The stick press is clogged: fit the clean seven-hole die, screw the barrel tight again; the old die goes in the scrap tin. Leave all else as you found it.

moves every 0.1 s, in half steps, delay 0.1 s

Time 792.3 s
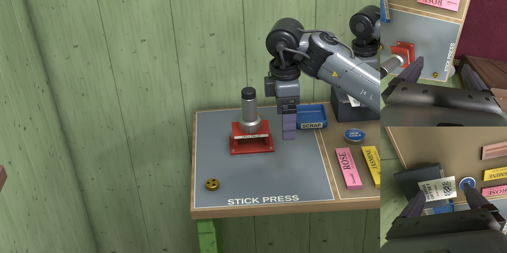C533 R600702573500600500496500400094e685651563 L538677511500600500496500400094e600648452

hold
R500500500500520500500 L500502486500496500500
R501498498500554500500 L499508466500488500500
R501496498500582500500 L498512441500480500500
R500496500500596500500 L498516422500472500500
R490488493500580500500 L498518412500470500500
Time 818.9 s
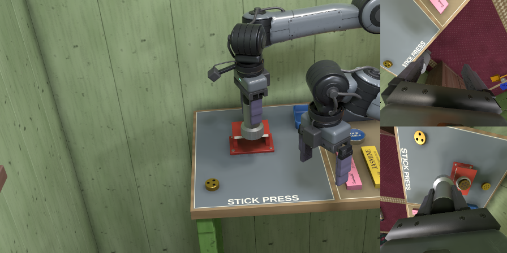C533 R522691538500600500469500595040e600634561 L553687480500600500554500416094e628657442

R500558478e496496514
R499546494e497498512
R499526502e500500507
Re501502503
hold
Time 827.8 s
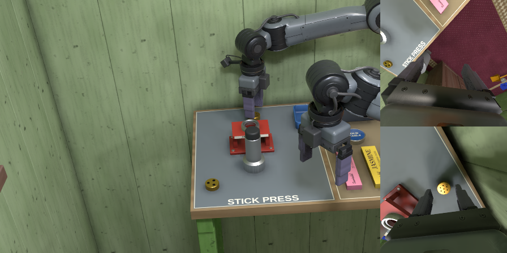C533 R528717589500600500547500588056e614646584 L553687481500600500554500416094e628657442

R500510500
R499520502
R498522503
R499518502
R500512500
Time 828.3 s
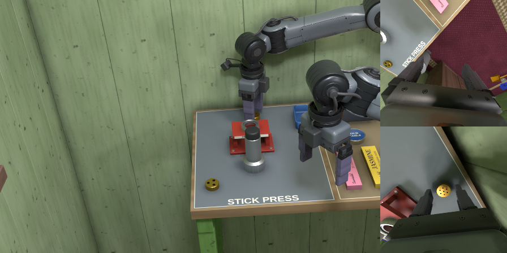C533 R527721590500600500547500588056e613645585 L553687481500600500554500416094e628657442

hold
hold
R500500500500500500470
hold
hold
hold
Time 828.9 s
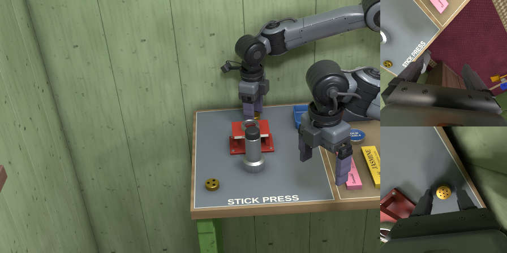C533 R527722590500600500547500588056e613645585 L553687480500600500554500416094e628657442

hold
hold
hold
hold
R499472497500498500500
R498442489500494500500
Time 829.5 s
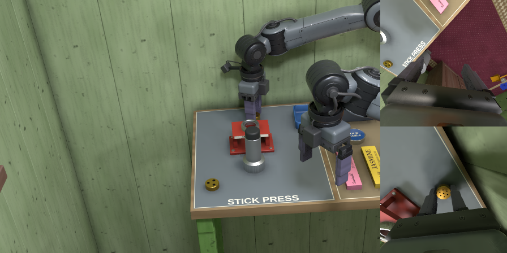C533 R527722590500600500547500588035e613645585 L553687481500600500554500416094e628657442

R493430464500484500500
R490430438500474500500
R487442425500468500500e492498454
R486456419500464500500
R487464415500462500500
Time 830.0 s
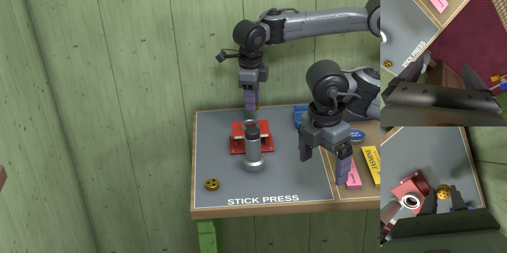C533 R525705578500600500530500595035e613646577 L553687480500600500554500416094e628657442

R486470419500462500500
R489494433500470500500
R491516451500480500500
R498518475498488499500
R497508493
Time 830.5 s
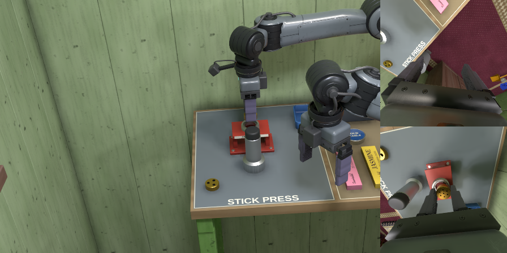C533 R522702558500600501500499600035e608642570 L553687480500600500554500416094e628657442

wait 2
R500500500
hold
R502502501
R502506501
R503512499
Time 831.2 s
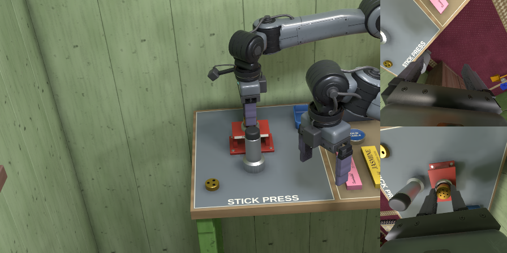C533 R522703557500600500498500600035e607642570 L553687480500600500554500416094e628657442

R503514499
R502514501
R503512499
hold
hold
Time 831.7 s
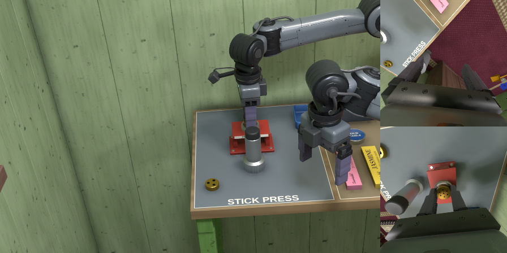C533 R522705558499600500498500600035e607642571 L553687481500600500554500416094e628657442

R506510499501500498510
R506510499501500498509
hold
R503506499
hold
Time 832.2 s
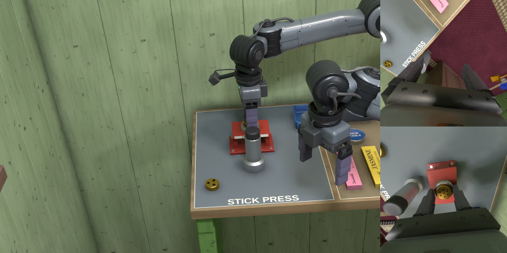C533 R522706557500600500498500600045e607642571 L553687481500600500554500416094e628657442

hold
hold
hold
R501476503500496500500
R501448498500488500520
R498428477500480500500
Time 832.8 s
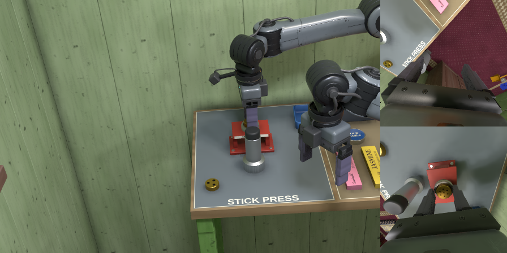C533 R522704558500600500497500600044e607642571 L553687480500600500554500416094e628657442

R497426453500476500500
R499446425500476500500
R498474408500476500500
R498496415500480500500
R497508438500486500500
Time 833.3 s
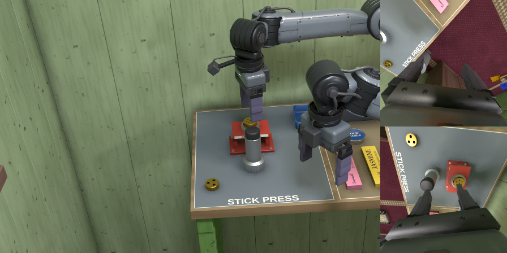C533 R522689542500600500475500597064e605639560 L553687480500600500554500416094e628657442

R499510468
R499508490500498500500
R500504500
hold
hold
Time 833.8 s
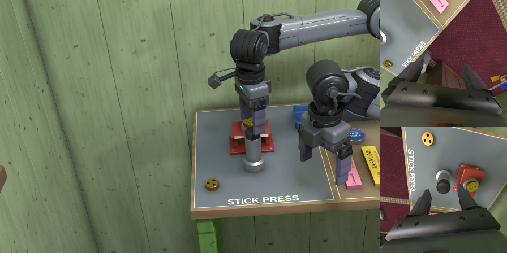C533 R521691534500600500469500595064e603637558 L553687481500600500554500416094e628657442

R498524499e502504508
R497550501
R499572502
R498578499
R500570500
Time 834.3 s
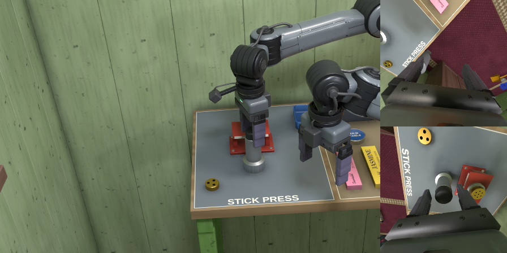C533 R521703534500600500469500595064e602637561 L553687481500600500554500416094e628657442

R502550501
R499526502
hold
hold
R500500500500500500463
R500500500
